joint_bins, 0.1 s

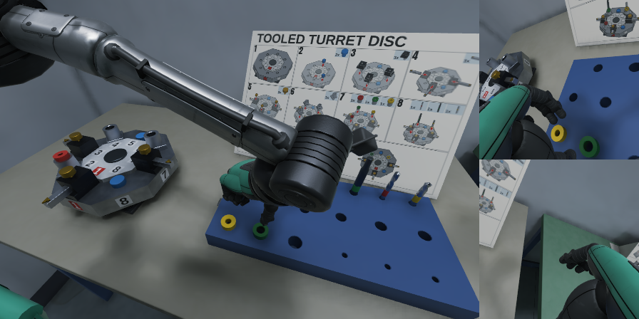R joints 111 87 -52 118 84 -112 48, 372 -402 306, 0 1 -100, 90 -43 0, 96, tips 15 -12 123, 21 106 124, 4 106 125, -13 107 122, -28 104 102. L joints 131 26 -110 130 87 -99 143, 375 77 80, 0 2 -100, -71 -71 -2, 43, tips 15 -18 125, 23 -76 125, 6 -76 125, -10 -40 66, -21 -39 59. Torso joints 222. Base. Head 17 32. Camera 152 25 387, 72 25 -64, 29 -96 -5

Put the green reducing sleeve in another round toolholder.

128 128 128 128 128 128 128 255 128 128 128 128 128 128 128 128 128 128 128 128 128 128 128 125 125 126 128 124 129 131 114 128 128 128 128 128 128 128 128 128 128 128 128 128 128 128 128 128 128 128 128 128
